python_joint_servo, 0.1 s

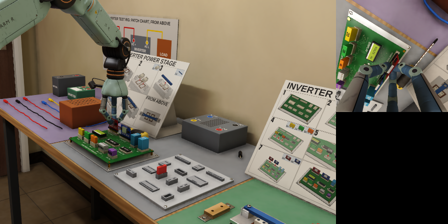R joints -23 48 70 -3 57 25, 544 247 68, -5 -1 -100, 100 -1 -5, 2, tips 0 -11 146, 5 6 145, -6 6 144. Torso joints 268. Base. Camera -107 -766 451, 64 72 -28, 75 -65 5
arm.servo_j([-0.406, 0.844, 1.219, -0.051, 0.993, 0.439])
arm.gripper.move(0.002)
arm.move_thumb(0.000, -0.011, 0.146)
arm.move_index(0.005, 0.006, 0.145)
arm.move_middle(-0.006, 0.006, 0.144)
torso.move(0.268)
base.move(0.000, 0.000, 0.000)

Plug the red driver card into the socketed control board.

arm.servo_j([-0.406, 0.851, 1.217, -0.052, 0.986, 0.439])
arm.gripper.move(0.023)
arm.move_thumb(0.000, 0.013, 0.130)
arm.move_index(-0.020, -0.012, 0.121)
arm.move_middle(0.019, -0.010, 0.122)
